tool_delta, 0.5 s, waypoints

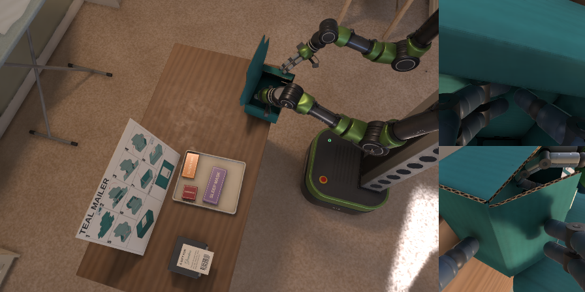R 275 1114 811, -75 46 -47, -22 -85 -49, 61, tips 0 -40 145, 12 38 146, -12 37 147. L 188 1172 695, 0 92 40, -98 -9 20, 3, tips 0 10 145, 12 -9 146, -12 -9 147. Base. Camera 1197, -1 93 37, 100 1 0

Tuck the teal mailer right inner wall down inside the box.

R510495523558511470499t500500500i500500499m500500500 L504498508501500500505t500501501i500489505m500500500 B500500500
